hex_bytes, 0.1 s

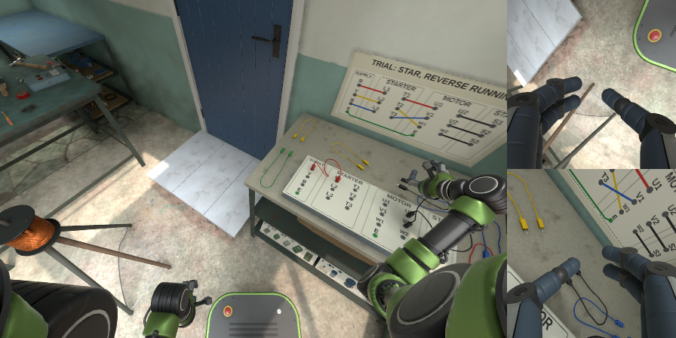R 591 567 426, 32 43 84, 71 -69 9, 24, tips 0 -21 145, 12 20 147, -12 20 147. L -220 855 84, -7 90 43, 16 44 -88, 22, tips 0 20 145, 12 -19 146, -12 -19 146. Base. Head 0 53. Camera 1551, 0 80 61, 100 0 0

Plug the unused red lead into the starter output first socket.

72A82F7E08177FB64ACE5800800800800800800800800800800800800800800800D28800800800800800800800800800800800800800800
